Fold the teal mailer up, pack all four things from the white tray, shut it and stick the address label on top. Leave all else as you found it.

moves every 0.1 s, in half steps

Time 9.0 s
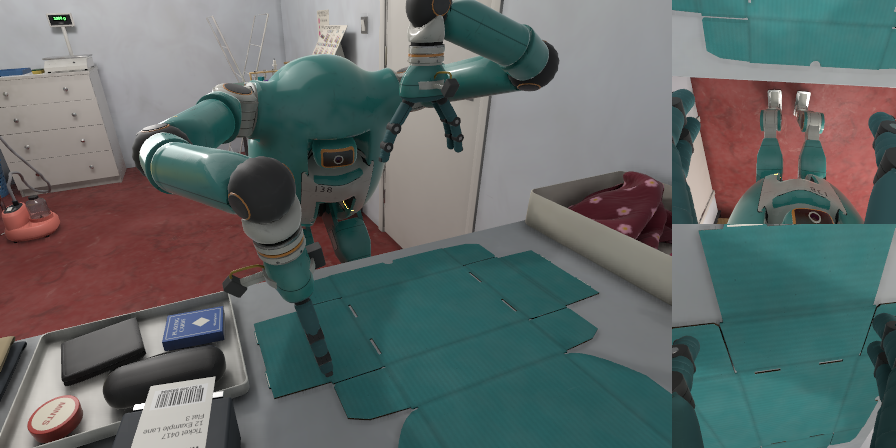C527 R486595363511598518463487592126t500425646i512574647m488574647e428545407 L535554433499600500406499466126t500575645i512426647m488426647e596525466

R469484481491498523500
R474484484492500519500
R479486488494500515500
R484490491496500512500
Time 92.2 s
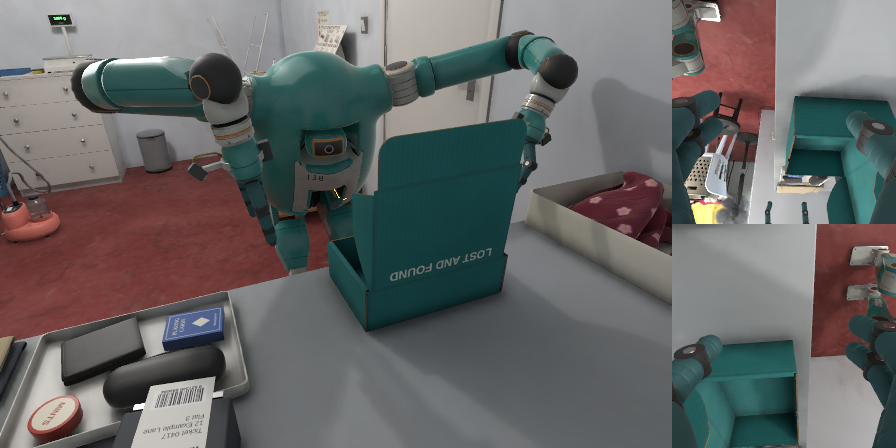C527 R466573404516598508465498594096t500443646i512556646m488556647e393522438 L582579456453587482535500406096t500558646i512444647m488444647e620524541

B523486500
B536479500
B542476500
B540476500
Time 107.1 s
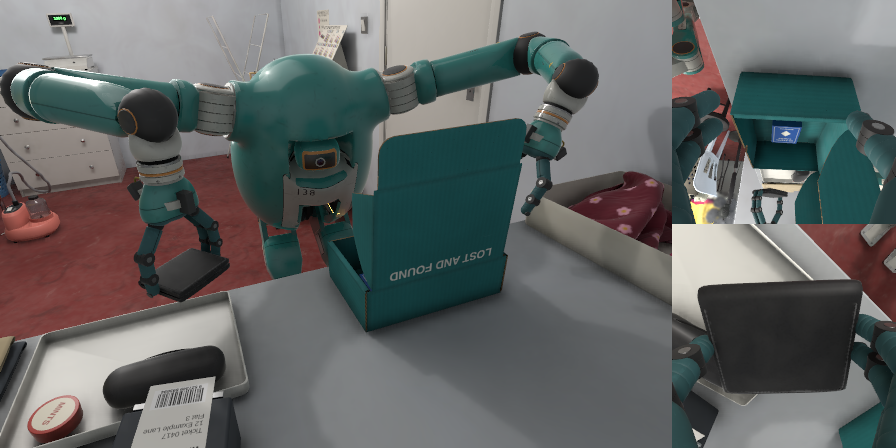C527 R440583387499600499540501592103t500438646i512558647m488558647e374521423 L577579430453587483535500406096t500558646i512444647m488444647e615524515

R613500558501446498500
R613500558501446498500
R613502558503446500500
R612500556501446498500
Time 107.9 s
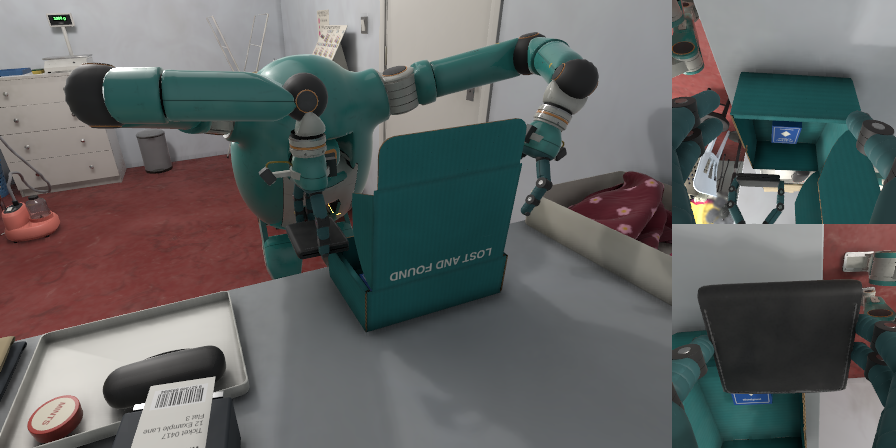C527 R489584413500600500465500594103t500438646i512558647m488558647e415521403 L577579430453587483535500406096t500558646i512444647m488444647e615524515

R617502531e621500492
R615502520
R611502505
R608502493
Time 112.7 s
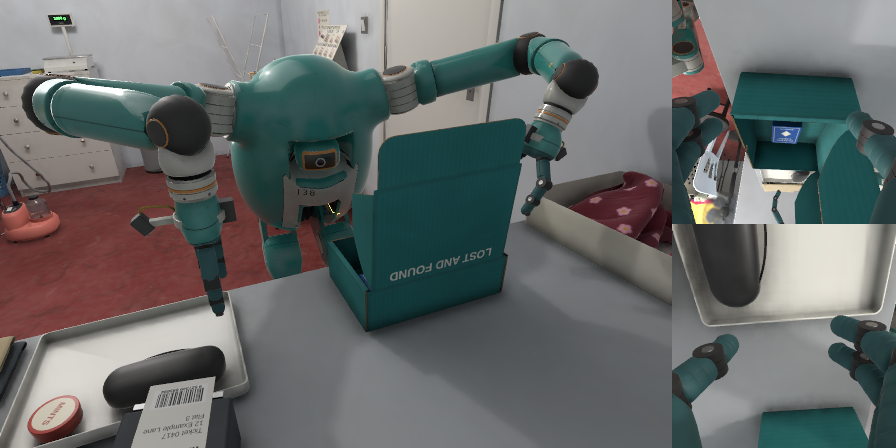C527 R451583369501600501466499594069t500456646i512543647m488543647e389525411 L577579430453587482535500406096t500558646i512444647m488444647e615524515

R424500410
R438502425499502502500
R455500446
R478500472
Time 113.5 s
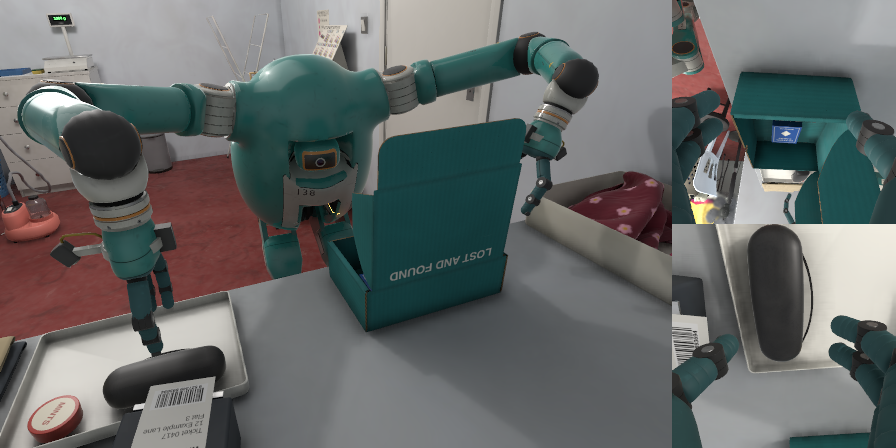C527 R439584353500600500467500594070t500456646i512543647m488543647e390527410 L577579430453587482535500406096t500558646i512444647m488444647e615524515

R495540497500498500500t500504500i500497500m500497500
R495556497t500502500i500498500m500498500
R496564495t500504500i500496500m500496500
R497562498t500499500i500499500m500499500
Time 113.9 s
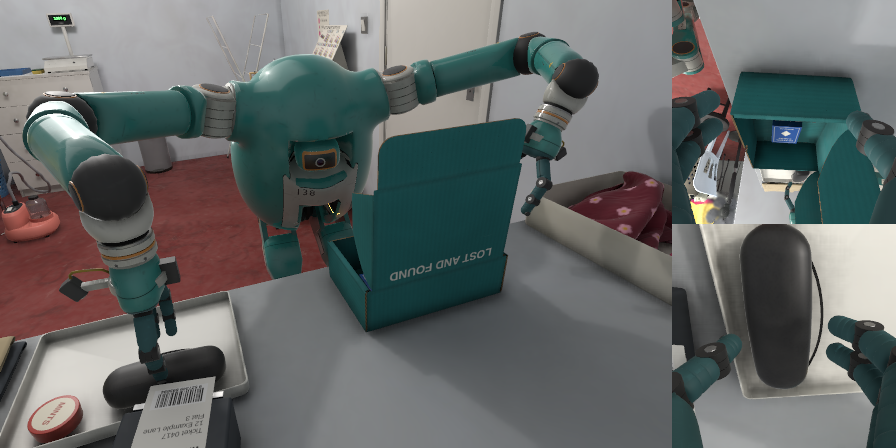C527 R438596352500600500466500594064t500459646i512540647m488540647e390531410 L577579430453587482535500406096t500558646i512444647m488444647e615524515

R498552499t500499500e502510497
R500540500i500501500m500501500e500510500
R500528500t500504500i500496500m500496500e502510497
R499520502i500495500m500495500
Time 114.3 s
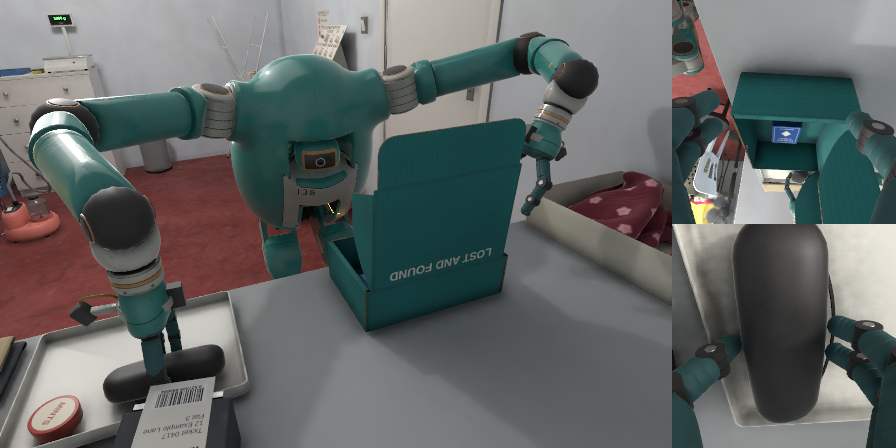C527 R438604352500600501466500594063t500459646i512539647m488539647e390534409 L577579430453587482535500406096t500558646i512444647m488444647e615524515

Rt500505500i500499500m500500499
Rt500502500i500498500m500498500
Rt500506499i500495500m500495500
Rt500510498i500491499m500490499
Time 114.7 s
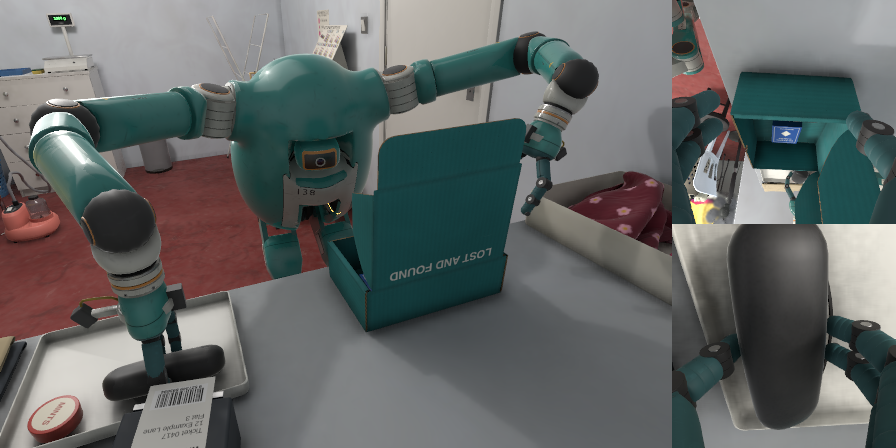C527 R438605352500600500466500594058t500462646i512538647m488538647e390534409 L577579430453587482535500406096t500558646i512444647m488444647e615523515

Rt500511498i500490499
R501500498t500512498i500488498m500489498
Rt500512498
R500500500i500488498m500489498
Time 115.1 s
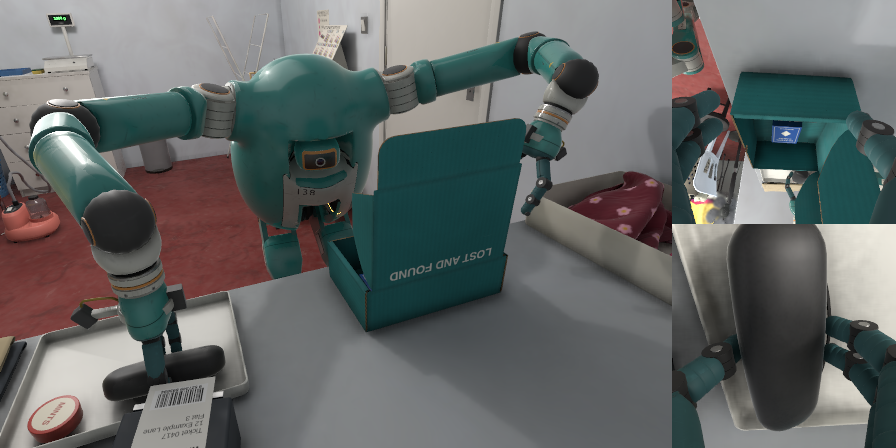C527 R438605352500600500466500594055t500464645i512537647m488536646e390534409 L577579430453587482535500406096t500558646i512444647m488444647e615523515

hold
hold
Rt500511498i500489498m500490499
hold
R500498500
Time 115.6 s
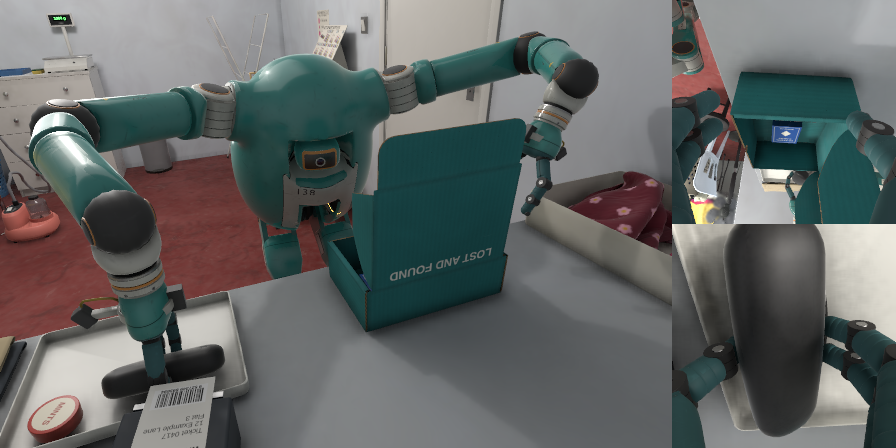C527 R438605352500600500466500594052t500466645i512535646m488534646e390534409 L577579430453587482535500406096t500558646i512444647m488444647e615523515

hold
hold
hold
R500478500
R500456500
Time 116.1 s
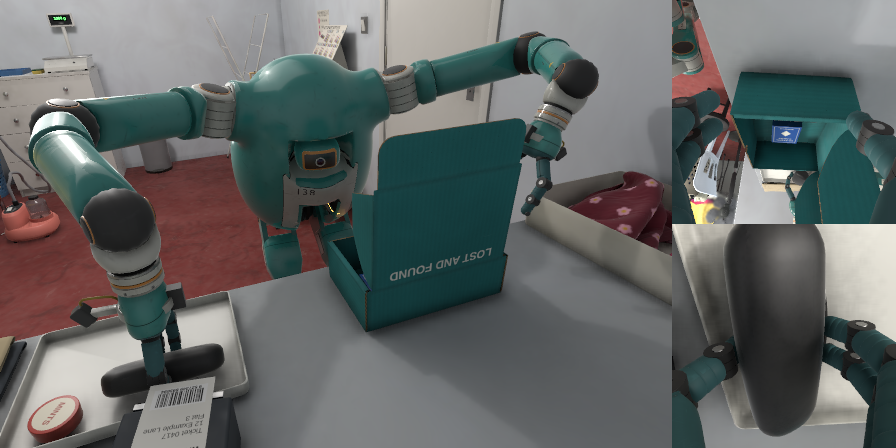C527 R438603352500600500466500594051t500466645i512535646m488534646e390534409 L577579430453587482535500406096t500558646i512444647m488444647e615523515

R500434500
R502422501
R512418514
R527428531
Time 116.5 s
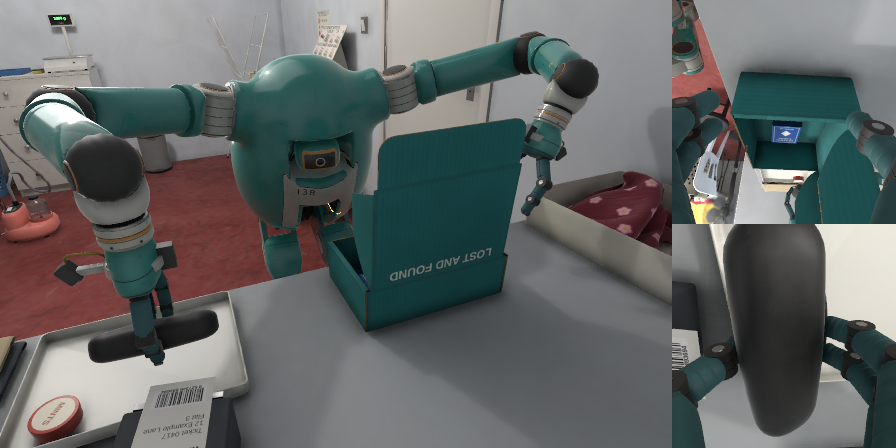C527 R439587354500600500466500594051t500466645i512535646m488534646e389528410 L577579430453587482535500406096t500558646i512444647m488444647e615523515

R547454558
R566482580
R576498590e503486502
R579500592e512488496
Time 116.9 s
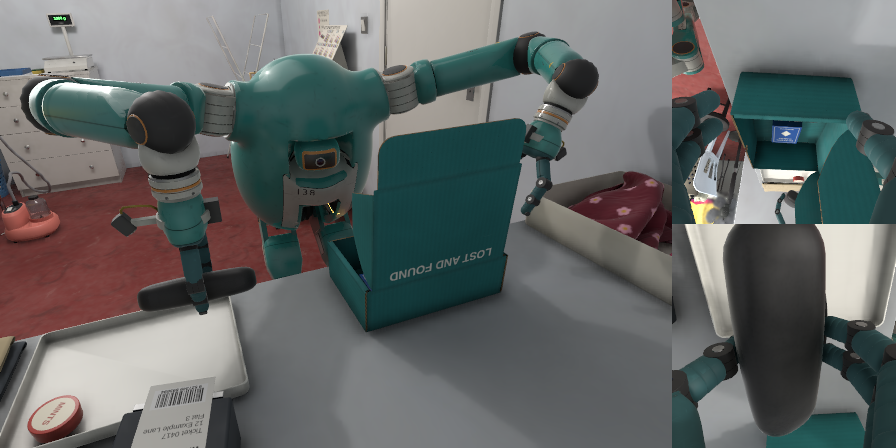C527 R451581370500600500466500594051t500466645i512535646m488534646e389524412 L577579430453587483535500406096t500558646i512444647m488444647e615524515

R578500594501498498500e517492493
R577500593e528492488
R577502593e539494483
R577500593e547490482
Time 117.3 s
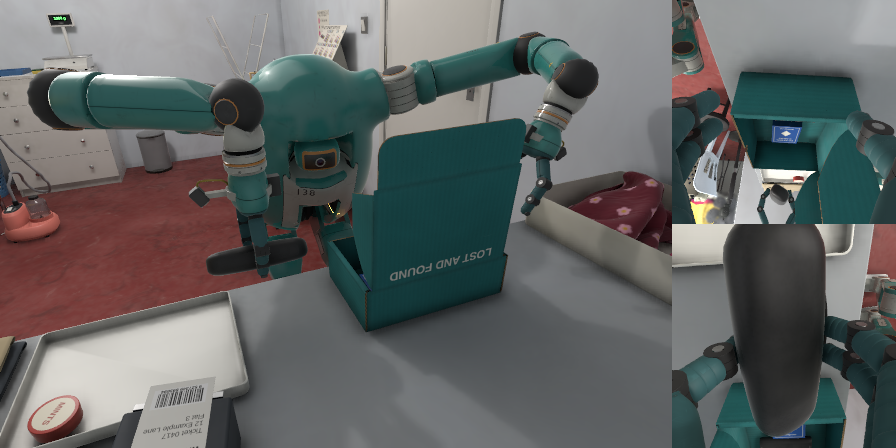C527 R468582391500600500465500594051t500466645i512535646m488534646e395522409 L577579430453587482535500406096t500558646i512444647m488444647e615524515

R577500593
R580500588
R591500576
R603500562
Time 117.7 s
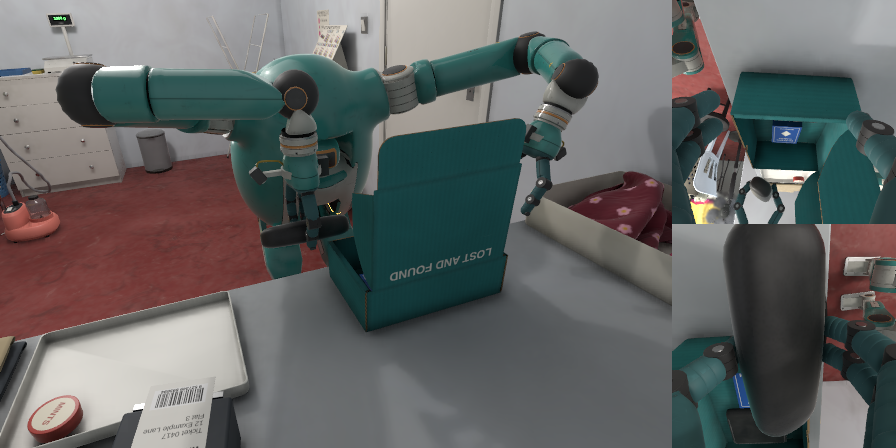C527 R485582410500600500465500594051t500466645i512535646m488534646e411521404 L577579430453587483535500406096t500558646i512444647m488444647e615523515

R609502543e614496487
R612502522e614494497
R605502490e599506501
R591502461e584512505
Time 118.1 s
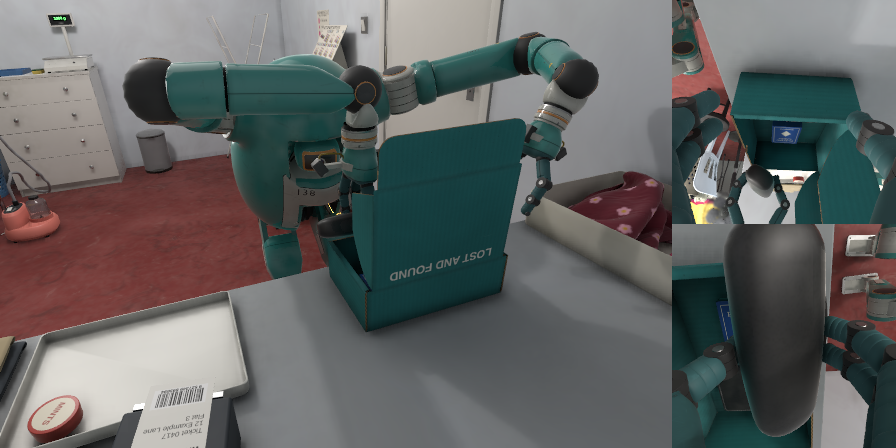C527 R509582415499600500465500594051t500466645i512535646m488534646e436521403 L577579430453587482535500406096t500558646i512444647m488444647e615524515

R582506445
R576516444
R554542457
R529566476
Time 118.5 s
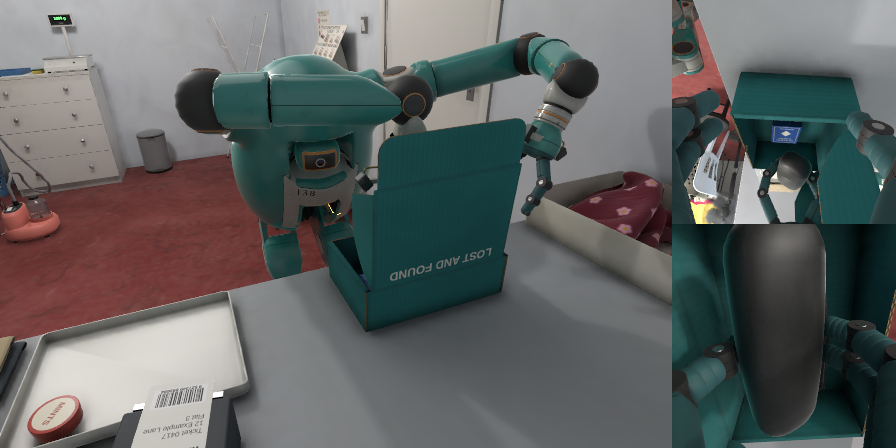C527 R526587405499600501465499594051t500466645i512535646m488534646e451526405 L577579430453587482535500406096t500558646i512444647m488444647e615524515

R511568488
R501558496
R498540499
R499524502
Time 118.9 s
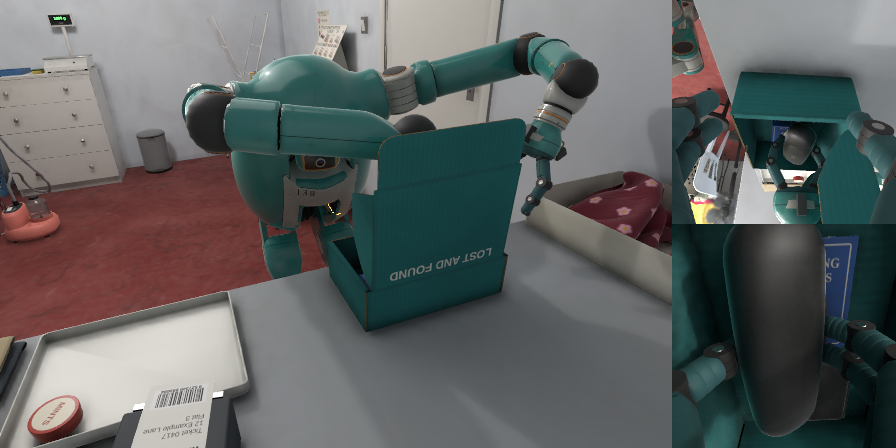C527 R527599403500600500465500594051t500466645i512535646m488534646e453533404 L577579430453587482535500406096t500558646i512444647m488444647e615524515

R499510502
hold
hold
R500500500
R500504500t500508499i500492499m500492499
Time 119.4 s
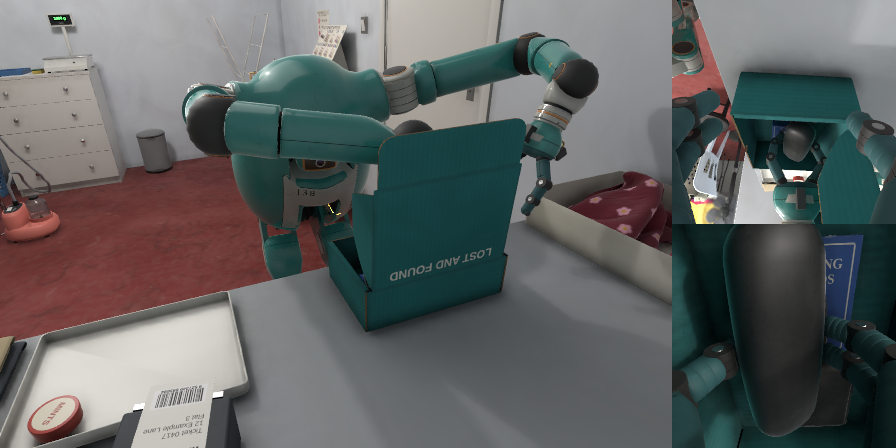C527 R527601403500600500465500594051t500466645i512535646m488534646e452534404 L577579430453587482535500406096t500558646i512444647m488444647e615524515

Rt500503500i500497500m500497500
Rt500499500i500501500m500501500
Rt500498500i500502500m500502500
Rt500497500i500504500m500503500
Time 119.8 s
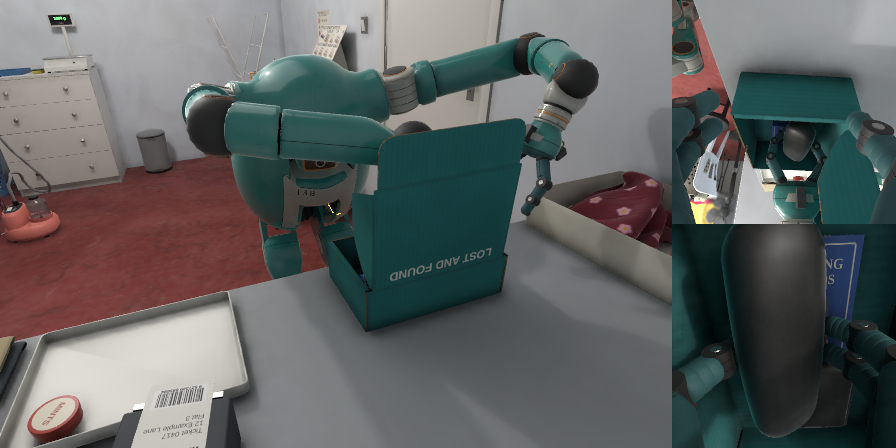C527 R527601403500600500465500594055t500464645i512536646m488536646e452534404 L577579430453587482535500406096t500558646i512444647m488444647e615524515

Rt500496500i500504500m500504500
Ri500504500m500504500
hold
Ri500501500
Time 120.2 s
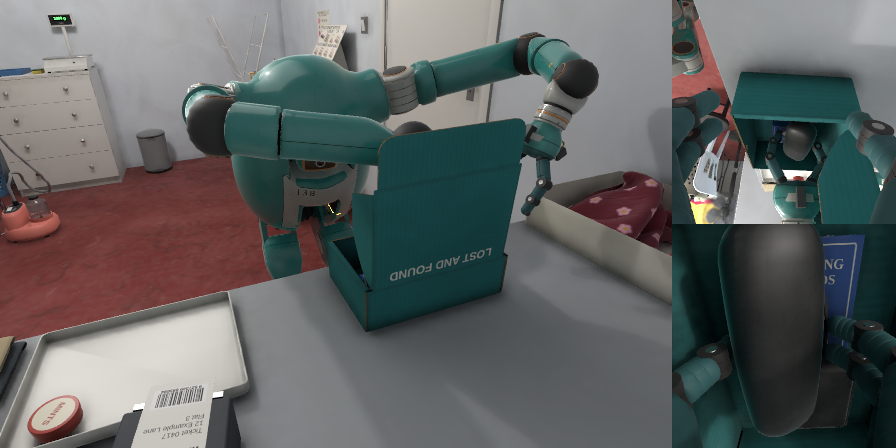C527 R527601403500600500465500594063t500460645i512540646m488540646e452534404 L577579430453587482535500406096t500558646i512444647m488444647e615524515

hold
hold
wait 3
R500496500
R500478500
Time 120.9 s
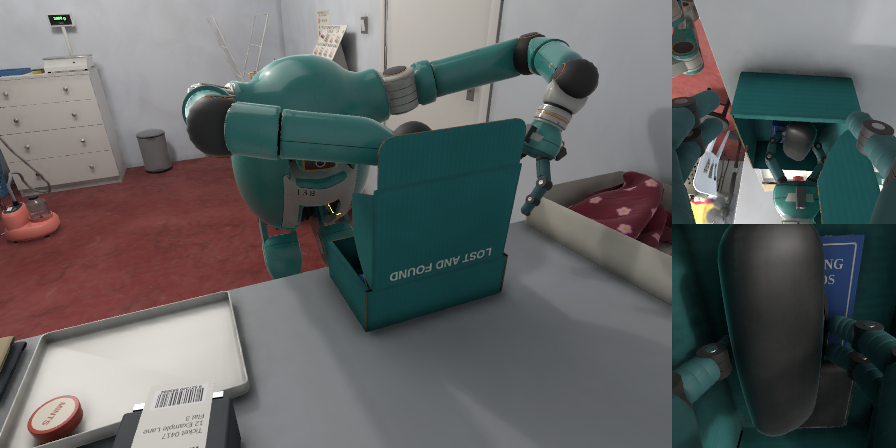C527 R527601403500600500465500594063t500460645i512540646m488540646e452534404 L577579430453587482535500406096t500558646i512444647m488444647e615524515

R500454500
R495432504
R482420512t500496500i500503500m500503500
R453438536t500494500i500505500m500505500
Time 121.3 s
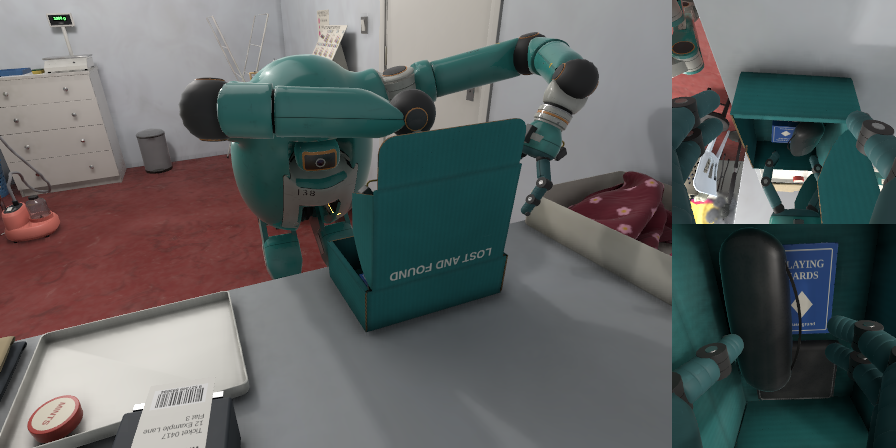C527 R525588405500600500465500594064t500459645i512541646m488540646e450527404 L577579430453587482535500406096t500558646i512444647m488444647e615524515

R424468556m500505500
R404486560
R395494549t500498500e404482494
R388500517i500501500e392484500
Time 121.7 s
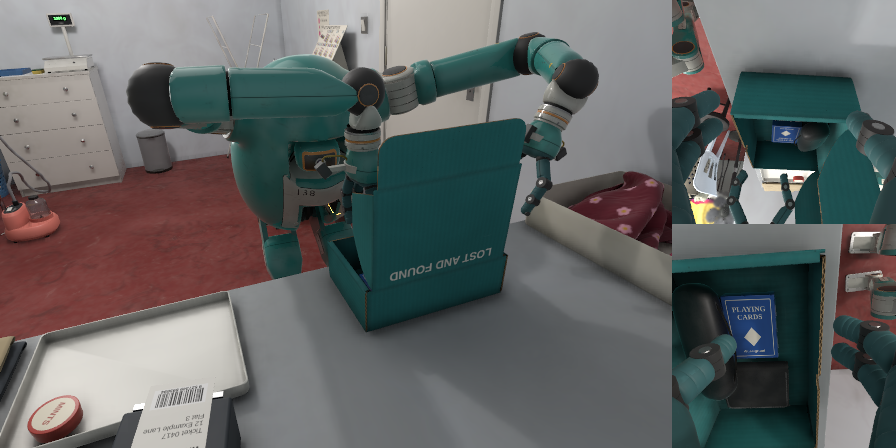C527 R505583416500600499465501594073t500454645i512545646m488545646e431522402 L577579430453587482535500406096t500558646i512444647m488444647e615524515

R387502484502502501500
R388504458502510501500
R395502441502518501500
R402502431500526503500
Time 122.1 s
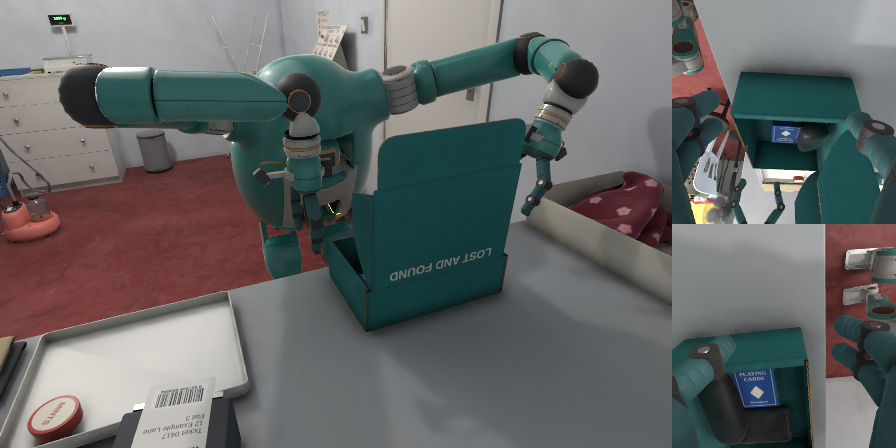C527 R481583408501600500472500596074t500454645i512545646m488545646e406522405 L577579430453587482535500406096t500558646i512444647m488444647e615524515

R406502425499530502500
R407502420499532502500
R407502420499534502500e435496533
R409502421499534502500
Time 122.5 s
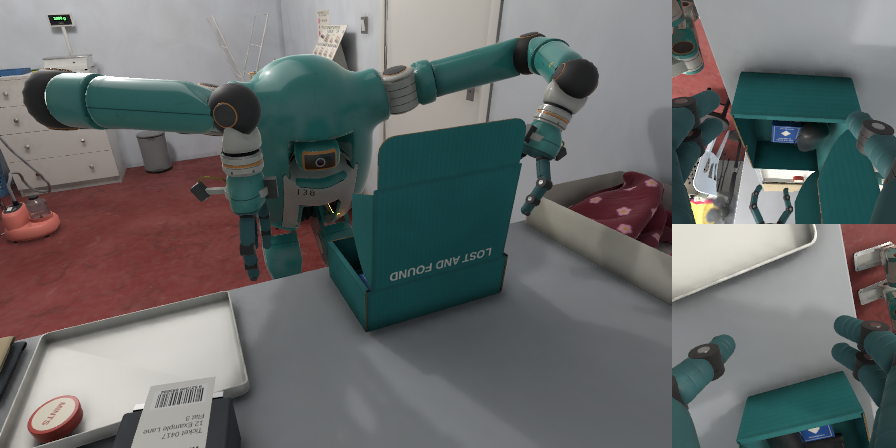C527 R461584391500600500496500600074t500454645i512545646m488545646e389522412 L577579430453587482535500406096t500558646i512444647m488444647e615524515

R409500421500532500500
R408504423500532500500
R408502423499534502500
R409502421499534502500
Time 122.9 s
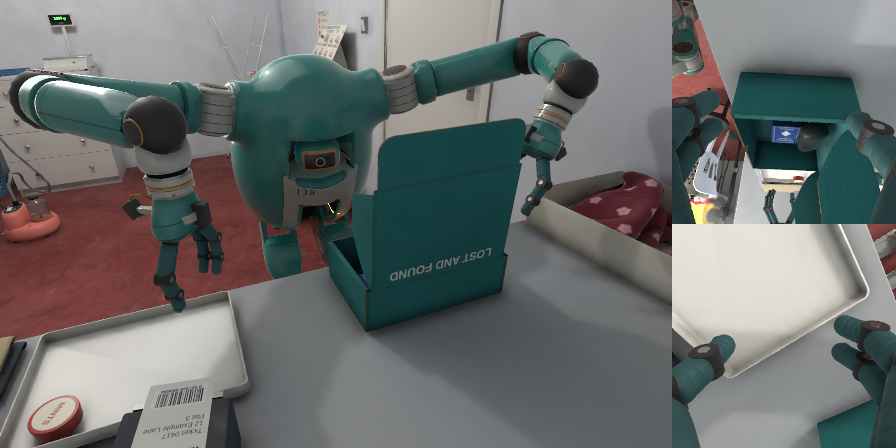C527 R441584373501600500522500598074t500454645i512545646m488545646e380524417 L577579430453587482535500406096t500558646i512444647m488444647e615523515

R410502422499532502500
R409502424499532502500
R409502424499534502500e505502496
R409502424499534502500
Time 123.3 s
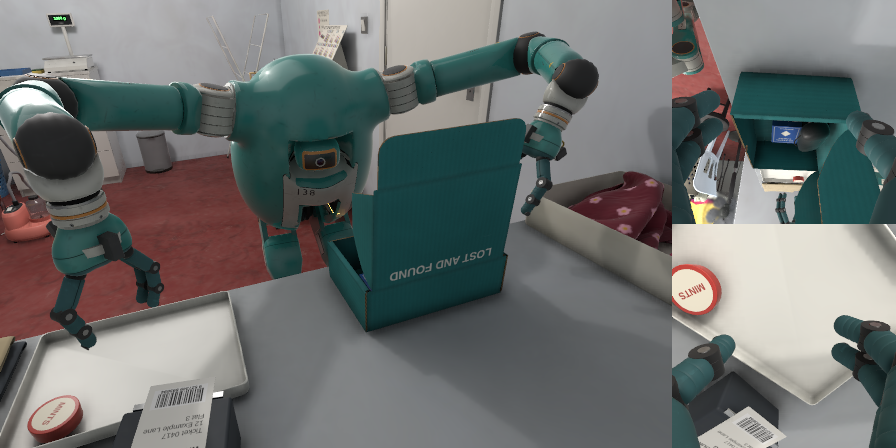C527 R421585355500600501546499589074t500454645i512545646m488545646e379525417 L577579430453587482535500406096t500558646i512444647m488444647e615524515

R414500425499532502500
R428502439499526502500
R448502456499520502500
R473500476
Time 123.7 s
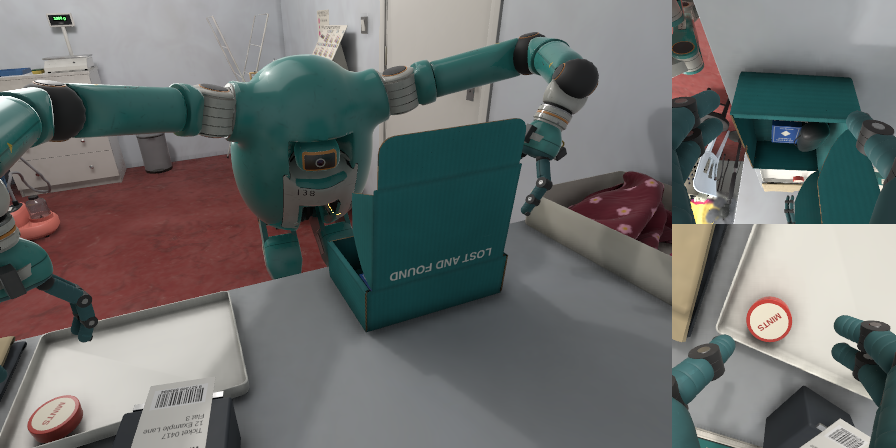C527 R406585342500600501563499578074t500454645i512545646m488545646e385528413 L577579430453587482535500406096t500558646i512444647m488444647e615524515

hold
hold
hold
R504520491t500505500i500496500m500496500
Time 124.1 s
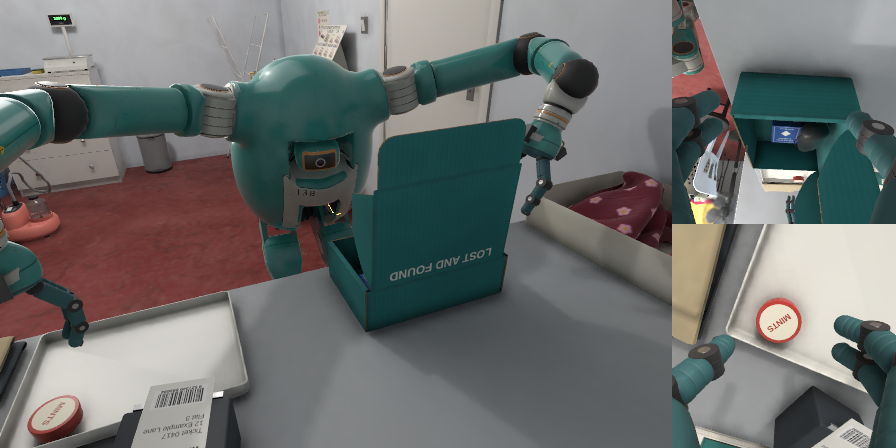C527 R405585341500600500564500577074t500454645i512545646m488545646e385528413 L577579430453587482535500406096t500558646i512444647m488444647e615524515

R509540484t500506500i500495500m500495500
R510556482i500495500m500495500
R509562484t500504500
R507562490t500501500
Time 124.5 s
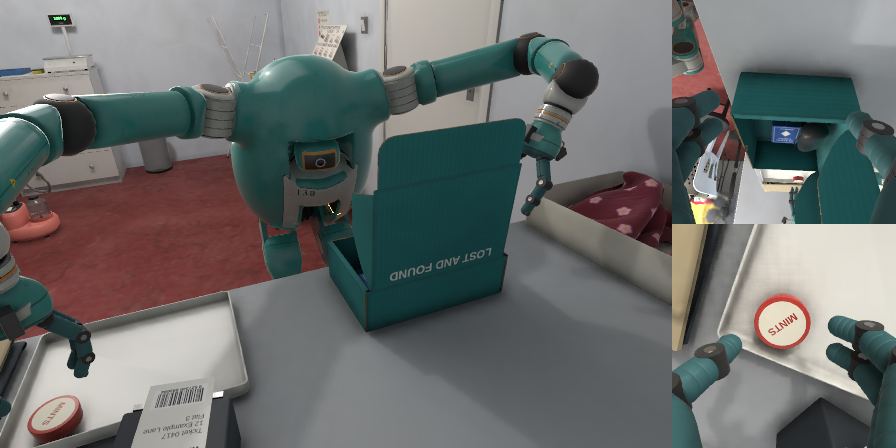C527 R407596337500600500564500577064t500459645i512540646m488540646e389533410 L577579430453587482535500406096t500558646i512444647m488444647e615524515

R502554497
R498542499
R500530500t500504500i500496500m500496500
R500518500t500505500i500495500m500495500
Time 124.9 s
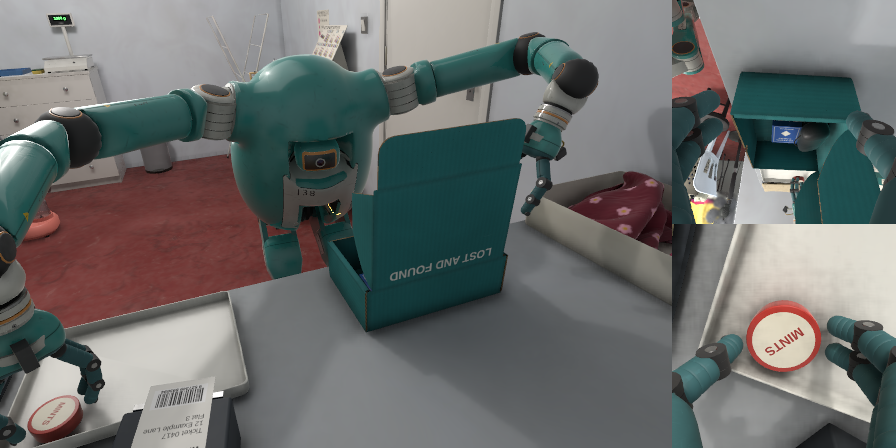C527 R407606336500600500564500577062t500460645i512539647m488539647e390538409 L577579430453587482535500406096t500558646i512444647m488444647e615524515

Ri500495500m500495500
Rt500505500i500495500m500495500
R500500500t500505500i500495500m500495500
Rt500499500i500495500m500495500
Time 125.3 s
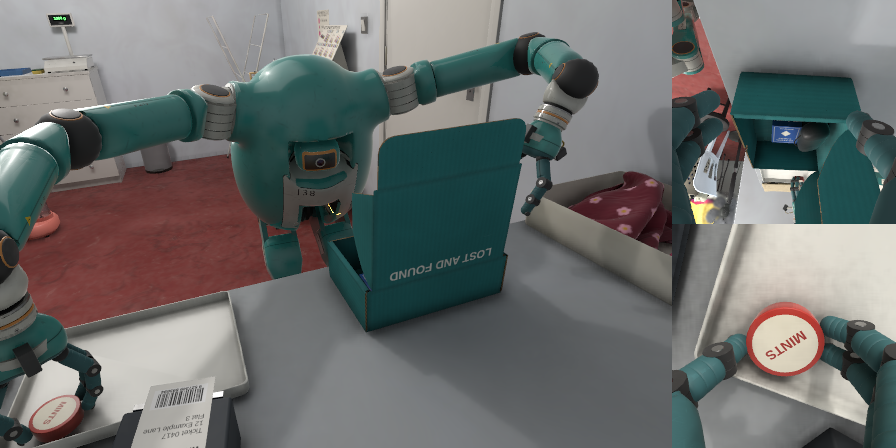C527 R407607336500600500564500577052t500465645i512534647m488534647e390538409 L577579430453587482535500406096t500558646i512444647m488444647e615524515

Rt500503500i500498500m500498500
Rt500508499i500495499m500495499
Rt500514497i500493498m500493498
Ri500492498m500492498
Rt500514497i500490498m500490498
R500496500t500513498
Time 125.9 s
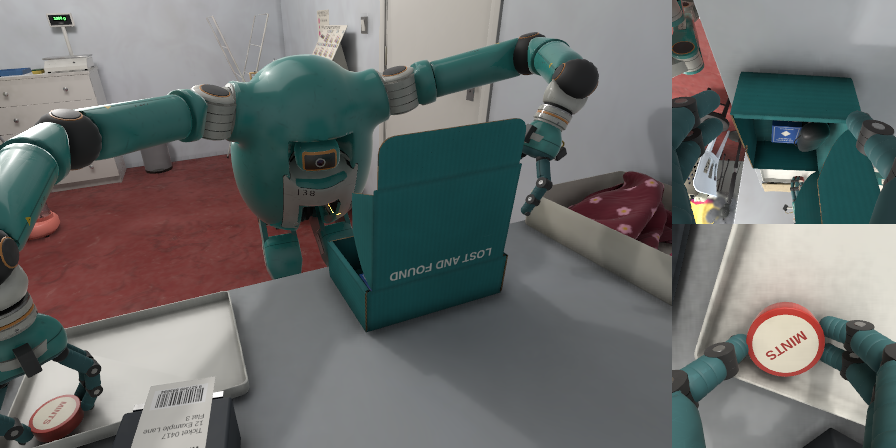C527 R407607336500600500564500577050t500466645i512534646m488534646e390538409 L577579430453587482535500406096t500558646i512444647m488444647e615524515

R500478500
R500456500
R502434501
R505418503
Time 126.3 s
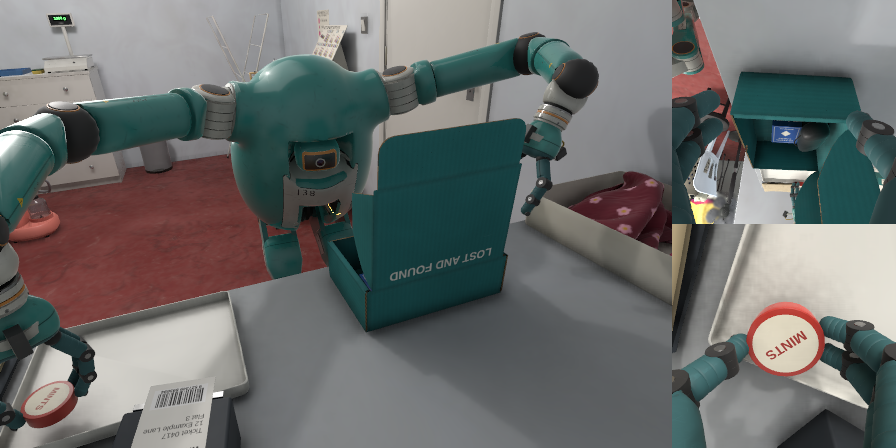C527 R407598336500600500564500577050t500466645i512534646m488534646e390534409 L577579430453587482535500406096t500558646i512444647m488444647e615524515

R518416515500494500500
R537428531500486500500e482460519
R561458555500478500500e471464524
R581486576501468498500
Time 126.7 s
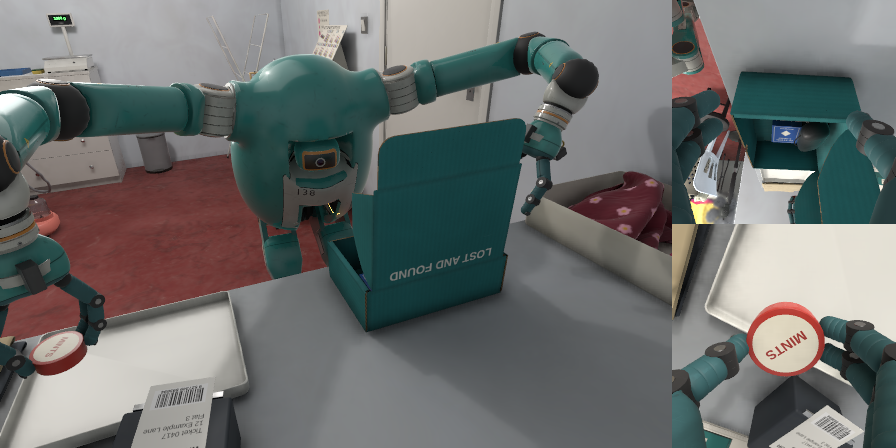C527 R415583344500600499556501583050t500466645i512534646m488534646e385526413 L577579430453587482535500406096t500558646i512444647m488444647e615524515

R591500586501464498500
R594502585501464498500
R595500584501466498500
R594500585501464498500
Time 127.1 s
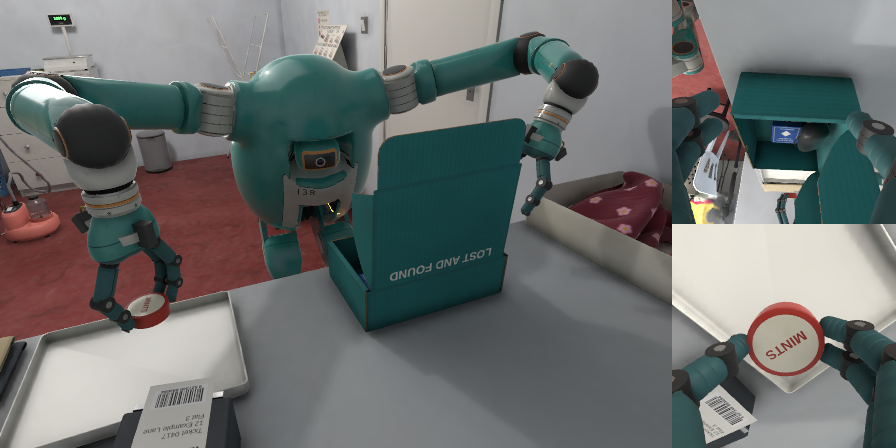C527 R435583363500600499531501595050t500466645i512534646m488534646e381524416 L577579430453587483535500406096t500558646i512444647m488444647e615523515

R594500585503464500500e515490493
R594500585503464500500e525492486
R594500585501464498500e533492481
R594502585501466498500
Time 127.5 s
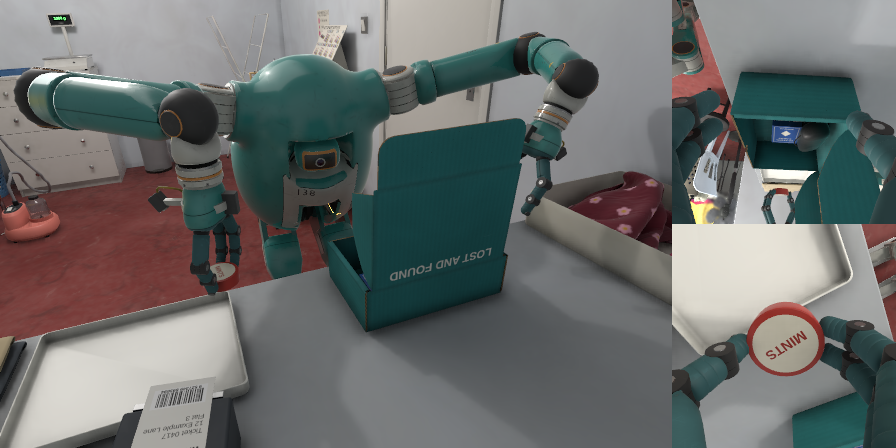C527 R454583383500600499504501600050t500466645i512534646m488534646e386522414 L577579430453587482535500406096t500558646i512444647m488444647e615524515

R594500585501466498500
R593500587501464498500
R592500584501464498500
R595500581501468498500e586490472
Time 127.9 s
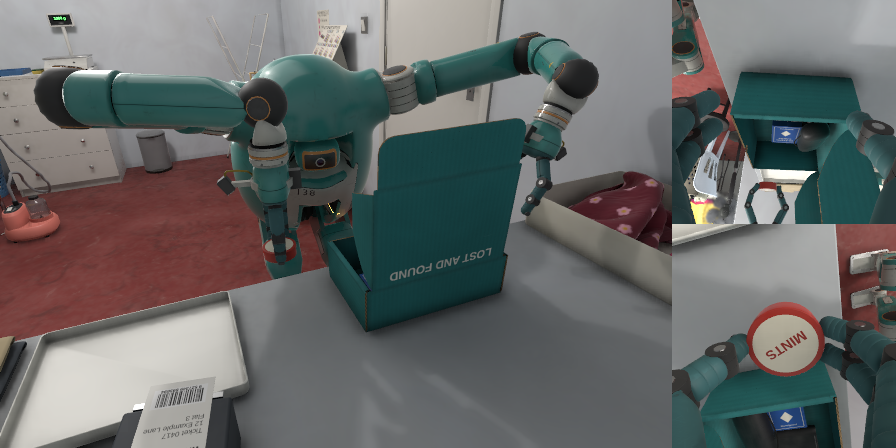C527 R475583402500600499477501597050t500466645i512534646m488534646e400522407 L577579430453587483535500406096t500558646i512444647m488444647e615524515

R602502571500476500500
R611502561500486500500
R617502546501494498500
R619502532
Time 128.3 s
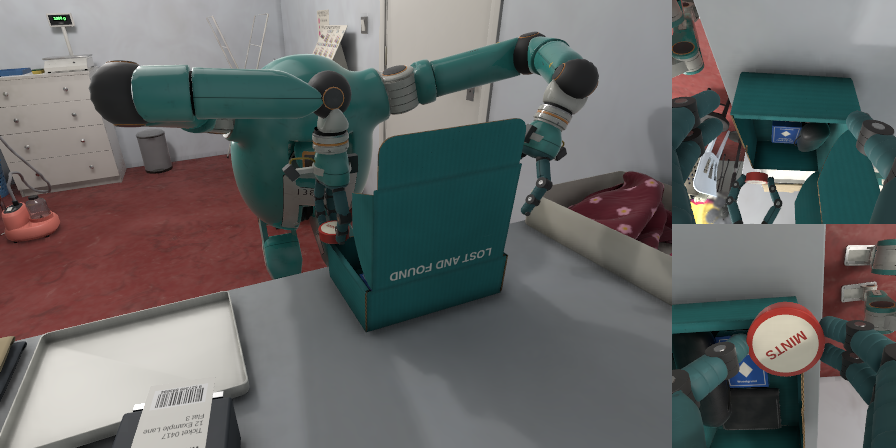C527 R498584416500600499465500594050t500466645i512534646m488534646e425521402 L577579430453587483535500406096t500558646i512444647m488444647e615524515

R612502518
R609502508
R608502500e603504521
R606502499e600502528
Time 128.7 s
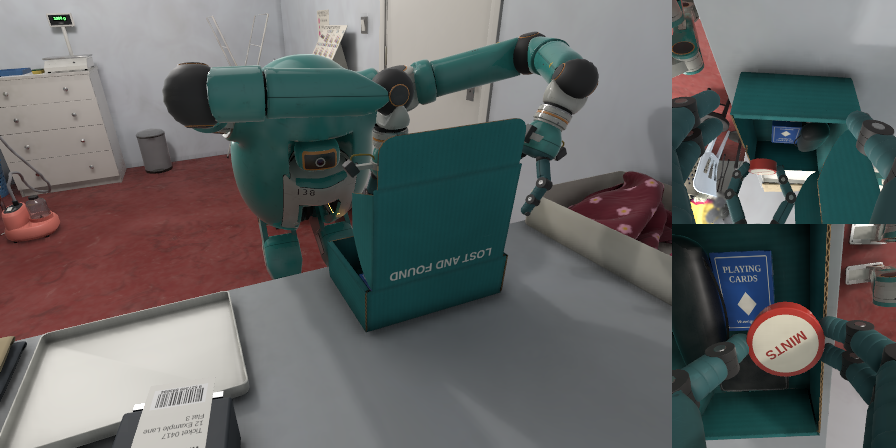C527 R523584419500600500465500594050t500466645i512534646m488534646e449523405 L577579430453587483535500406096t500558646i512444647m488444647e615524515

R604502497
R600510497
R576538497500500500500
R546564498
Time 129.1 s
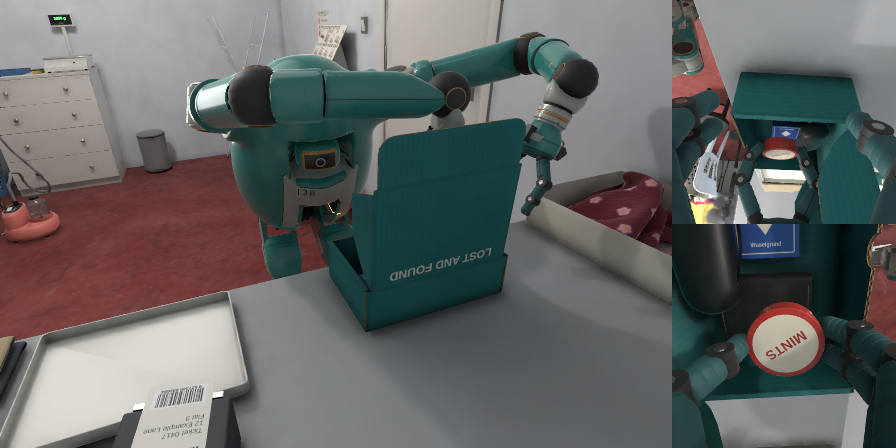C527 R544588419499600500465500594050t500466645i512534646m488534646e469527413 L577579430453587482535500406096t500558646i512444647m488444647e615524515

R520572497
R506562499
R500544500
R499524502
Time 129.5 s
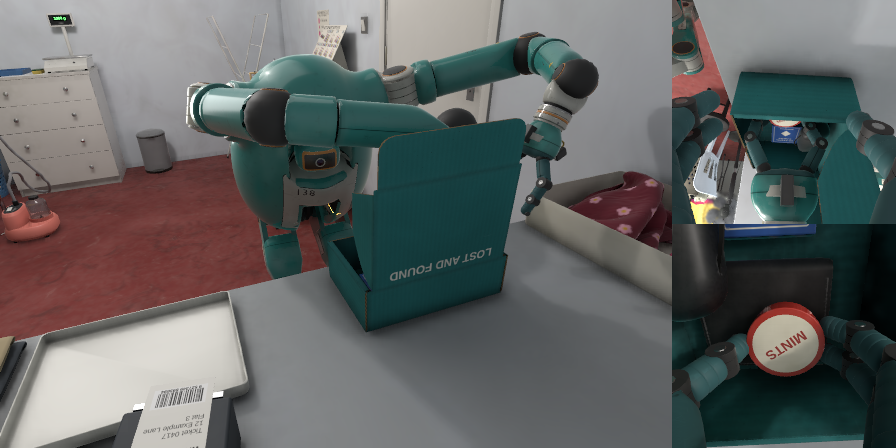C527 R547601418500600500465500594050t500466645i512534646m488534646e472534414 L577579430453587482535500406096t500558646i512444647m488444647e615524515

R498510499
R498502499
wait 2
R500500500t500510498i500492499m500493499
Rt500503500i500497500m500497500
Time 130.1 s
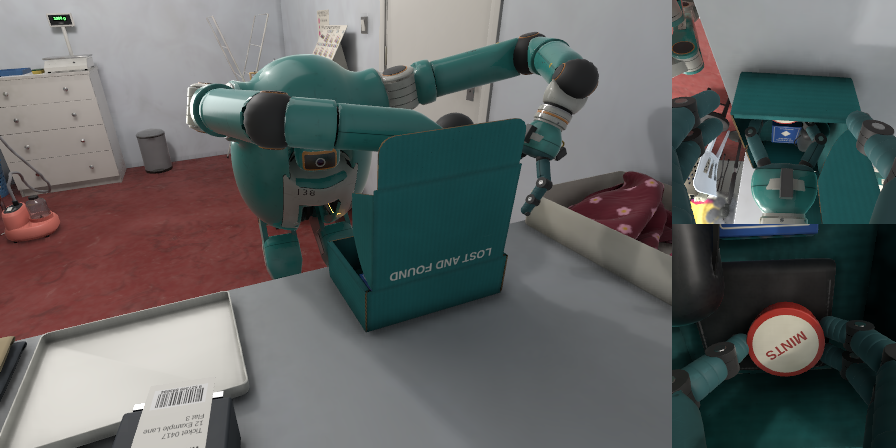C527 R546602419500600500465500594051t500466646i512534646m488534646e472535414 L577579430453587482535500406096t500558646i512444647m488444647e615524515

Rt500499500i500501500m500501500
Rt500498500i500502500m500502500
R500500500t500497500i500503500m500503500
R500496500t500496500i500504500m500504500 L500502497500502500500t500504500i500495500m500495500
R500478500 L503510482499510502500t500510500i500490500m500490500
R500458500t500497500i500502500m500502500 L504522463499518504500
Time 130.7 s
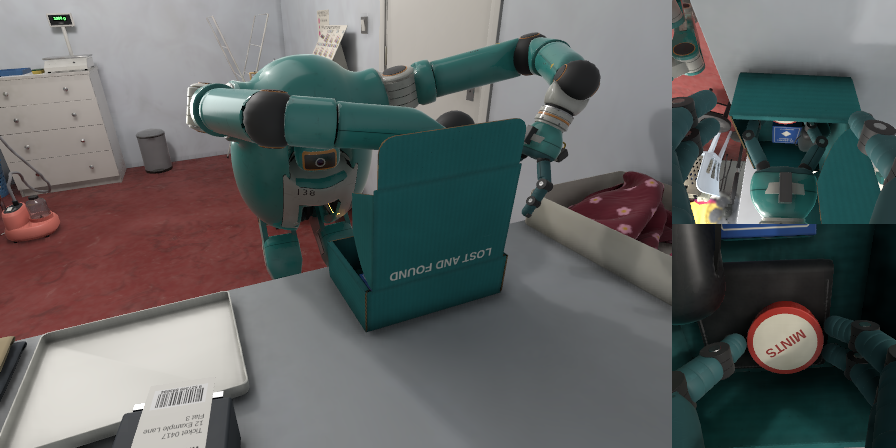C527 R546600419500600500465500594059t500462646i512538647m488538647e472534414 L578580429452586484532500405105t500561646i512440647m488440647e615524513

R498436499 L506532443500528507500
R493420503500500497500t500505500i500496500m500496500 L508540430499534509500
R480408508493498485500t500507500i500493500m500493500 L502544423497538508500
R465402512486498471500t500504500i500497500m500497500 L490546427497536508500
